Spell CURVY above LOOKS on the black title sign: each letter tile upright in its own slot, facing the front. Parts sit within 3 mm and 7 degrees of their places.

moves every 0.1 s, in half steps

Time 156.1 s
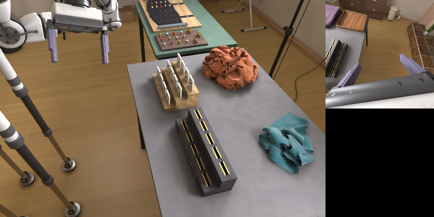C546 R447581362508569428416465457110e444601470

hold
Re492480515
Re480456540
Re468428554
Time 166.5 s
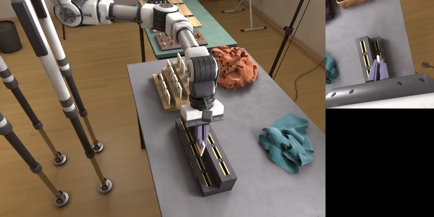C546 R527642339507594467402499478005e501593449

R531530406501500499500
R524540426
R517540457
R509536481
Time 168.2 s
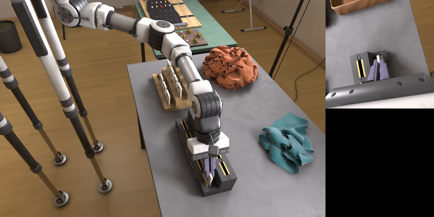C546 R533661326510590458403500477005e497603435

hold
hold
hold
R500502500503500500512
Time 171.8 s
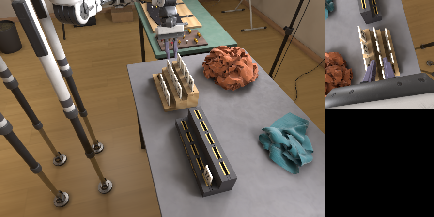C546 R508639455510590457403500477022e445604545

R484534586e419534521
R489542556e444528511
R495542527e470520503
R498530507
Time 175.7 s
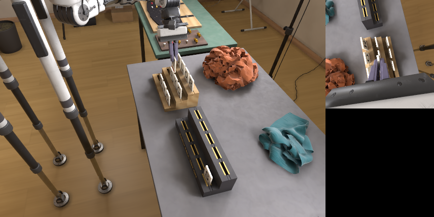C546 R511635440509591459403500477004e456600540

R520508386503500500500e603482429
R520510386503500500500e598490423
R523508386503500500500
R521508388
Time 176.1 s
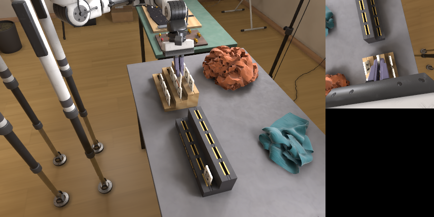C546 R515637417508592462403499477004e477597525

R521508388501500499500
R521508388503500500500
R521508388503500500500
R521508388503500500500
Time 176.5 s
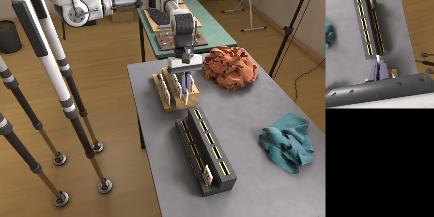C546 R519638396508593463403499477004e491594504

R521508388503500497500
R521508388
R520508386503500500500
R521510388
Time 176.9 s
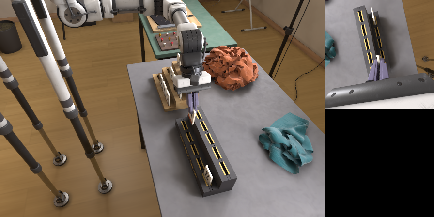C546 R524640371507594466403499478004e500592482

R523514386503500500500
R523520389
R521526393501500499500
R519536409501500499500
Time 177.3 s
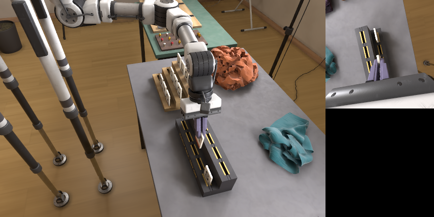C546 R528645348507594467403500478004e502592458

R516544428501500499500
R510544458
R506536483
R503522497500500500500
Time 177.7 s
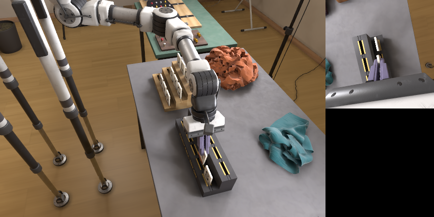C546 R529653341508594468403500477004e500595446

hold
hold
hold
R501512499
R500524494
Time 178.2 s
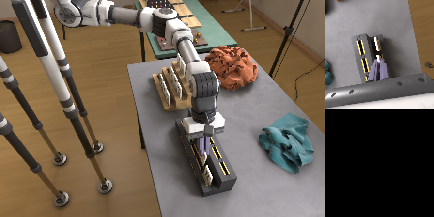C546 R529654340507594468403500478004e500596446

R500528492
R502522490
R502516496494500497500
R500516503489500497500
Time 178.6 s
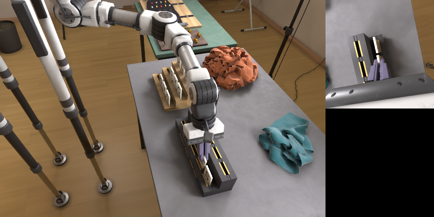C546 R529659339508594468403500478004e500599444

R498518507483500497500
R498520507482500498500
R497512506487500498500
hold
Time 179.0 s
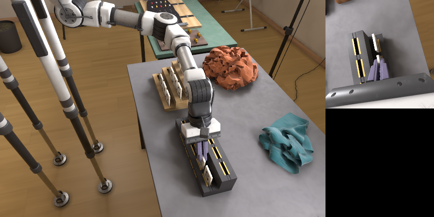C546 R529662340510590457403500478004e500603452

hold
hold
R500502500500500500512
hold
hold
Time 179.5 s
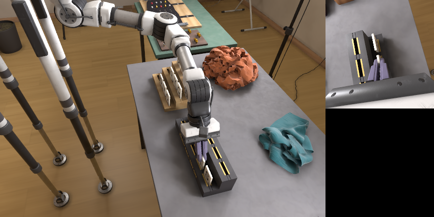C546 R529662340510590457403500478004e500603453

hold
hold
hold
R500490500
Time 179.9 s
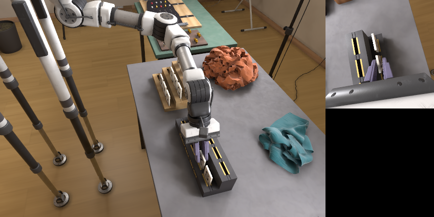C546 R529662340510590457403500478016e500603452

R501474501
R497452514
R489436535e505478541
R479436563500500500505
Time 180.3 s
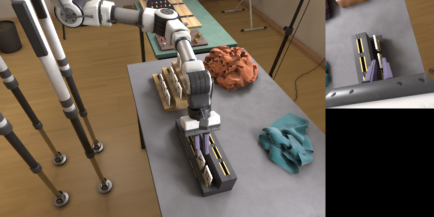C546 R528654343510590457403500477016e501600456

R472450588
R468468606
R464482612
R464490615
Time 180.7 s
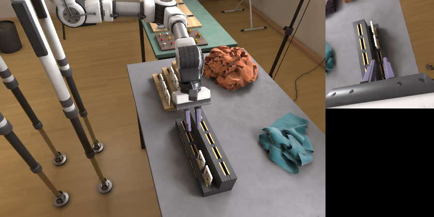C546 R522646363511590457403501477021e500597477

R463494613
R463496616
R462496615
R464496615
